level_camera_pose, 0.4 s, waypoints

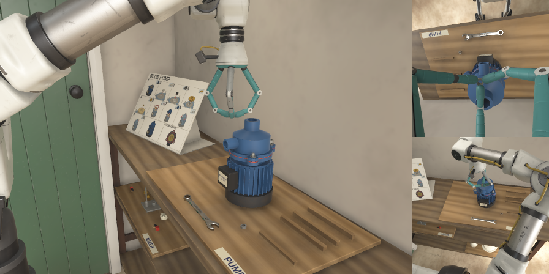R 67 230 785, 2 99 -12, 15 11 98, 9, tips 0 -12 166, 9 5 167, -9 5 167. Camera 460, 0 31 95, 100 -1 0
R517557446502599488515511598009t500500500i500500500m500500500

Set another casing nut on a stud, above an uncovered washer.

R517570462503599484506516599000t500503499i496498498m504497498
